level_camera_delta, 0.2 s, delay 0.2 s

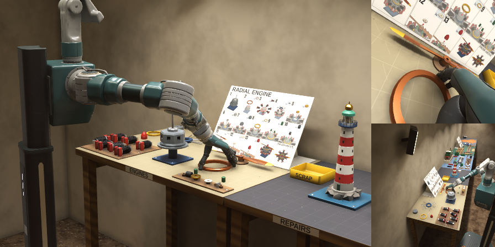R 122 627 2037, 3 100 -2, 87 -1 50, 96, tips 15 -24 117, 21 117 118, 4 118 119, -12 109 120, -28 106 101. Base. Camera 1433, 0 22 98, 100 0 0

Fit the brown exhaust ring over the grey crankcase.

R498500500499500501500t499506502i500484506m500492502r500500500 B500500500
